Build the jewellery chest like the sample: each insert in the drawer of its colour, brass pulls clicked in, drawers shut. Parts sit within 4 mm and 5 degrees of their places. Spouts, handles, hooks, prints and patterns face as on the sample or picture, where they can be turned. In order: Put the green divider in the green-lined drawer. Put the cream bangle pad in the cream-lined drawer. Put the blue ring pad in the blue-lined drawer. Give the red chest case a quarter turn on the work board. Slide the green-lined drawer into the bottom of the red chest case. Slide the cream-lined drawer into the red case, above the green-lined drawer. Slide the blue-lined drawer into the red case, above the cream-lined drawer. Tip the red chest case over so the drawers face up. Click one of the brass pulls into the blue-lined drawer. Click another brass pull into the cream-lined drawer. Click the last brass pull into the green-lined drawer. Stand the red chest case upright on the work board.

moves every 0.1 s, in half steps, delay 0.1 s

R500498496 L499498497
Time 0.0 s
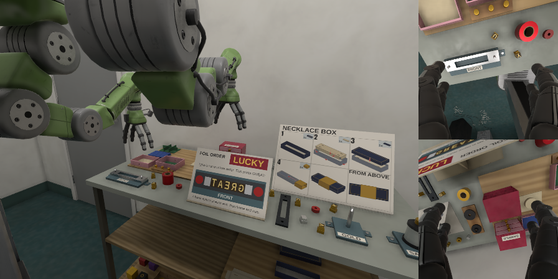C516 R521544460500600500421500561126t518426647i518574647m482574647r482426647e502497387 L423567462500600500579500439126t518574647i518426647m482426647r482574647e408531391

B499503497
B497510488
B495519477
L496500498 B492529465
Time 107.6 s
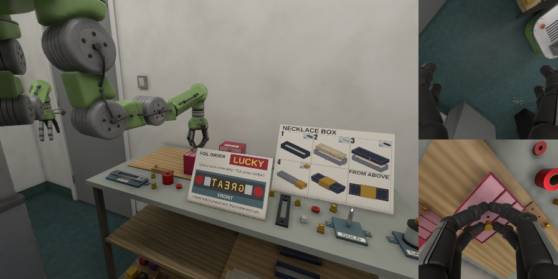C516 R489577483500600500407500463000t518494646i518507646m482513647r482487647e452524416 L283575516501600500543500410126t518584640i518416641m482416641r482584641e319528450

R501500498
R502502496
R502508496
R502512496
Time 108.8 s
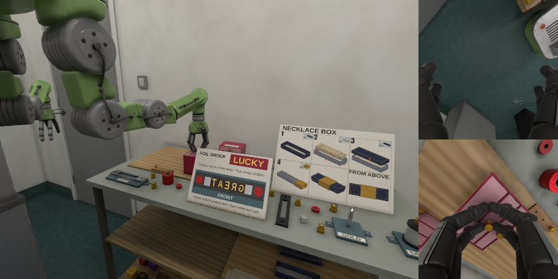C516 R489582483500600500407500463000t518494646i518507646m482513647r482487646e452526416 L283575516500600500543500410126t518584640i518416641m482416641r482584641e319528450

Rt500501499i500498499m500494498
R501502498t500497500i500502500m500497499r500502499
Rt500493501i500506501m500500499r500499500
R501500498t500486501i500513501m500507500r500493500
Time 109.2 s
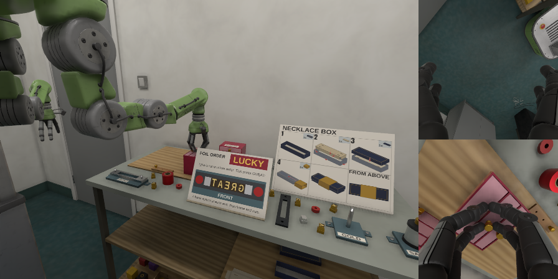C516 R489582483500600501407500463005t518489647i518510646m482514647r482486647e452526416 L283575516500600500543500410126t518584640i518416641m482416641r482584641e319528450

Rm500508499r500492500
R501498498m500507500
R500490496m500503500r500497500
R500480496
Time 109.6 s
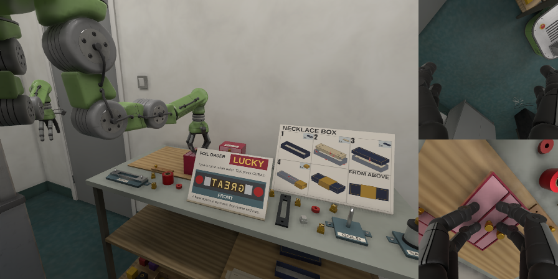C516 R489581483500600500407500463025t518479647i518520647m482521646r482479647e452526416 L283575516500600500543500410126t518584640i518416641m482416641r482584641e319528450

R499476497t500506500i500494500m500496500r500505500
R500476500
R501482498t500506500m500495500r500505500
R501490498t500506499i500494499m500495500r500505500
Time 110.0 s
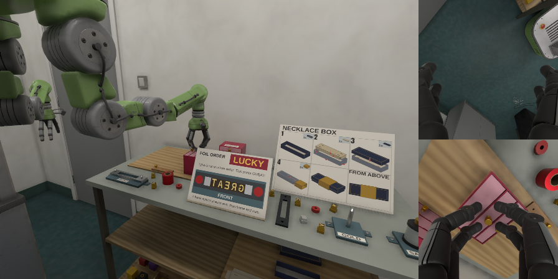C516 R489577483500600500407500463014t518485647i518515647m482518646r482483647e452524416 L283575516500600500543500410126t518584640i518416641m482416641r482584641e319528450

R501498498t500506500i500494500m500495500r500505500
R499506497t500505500m500495500r500505500
R499510497t500505500i500495500m500495500r500505500
R502512496t500505500i500494500m500495500r500505500
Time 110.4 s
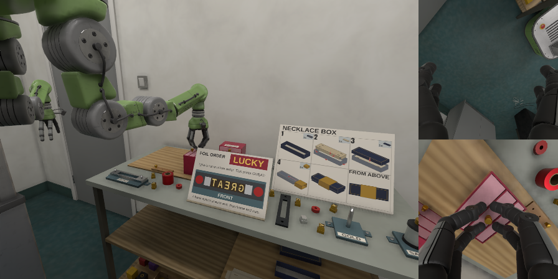C516 R489578484500600500407500463000t518493647i518508647m482511647r482489647e452524416 L283575516500600500543500410126t518584640i518416641m482416641r482584641e319528450

R502514496t500504500m500495500r500505500
R501514498500502500500m500495500r500505500
R500514496m500495500r500505500
Rm500496499r500502499
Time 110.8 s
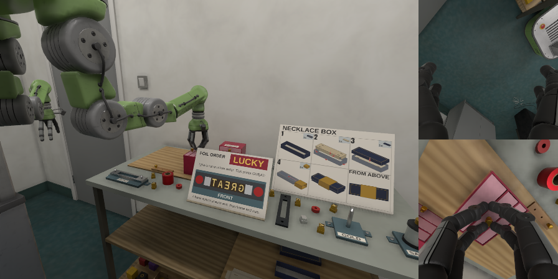C516 R489579484500600501407501464000t518494647i518507648m482510647r482491647e452525416 L283575516501600500543500410126t518584640i518416641m482416641r482584641e319528450

Rt500506497i500491496m500493497r500507497
hold
hold
R500510496t500503498i500494497m500495498r500505498
R500508496t500496499i500502498m500501499r500498499
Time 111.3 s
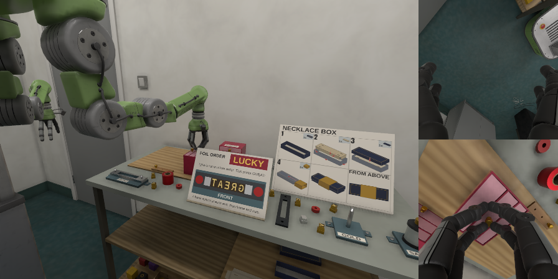C516 R489579484500600501407500464000t518494647i518506647m482510646r482492646e452525416 L283575516501600500543500410126t518584640i518416641m482416641r482584641e319528450

R500502496t500488500i500511499m500508500r500491500
R500494496t500486500i500514500m500510500r500489500
R497484496m500510501r500488501
R490478498t500496500r500494501
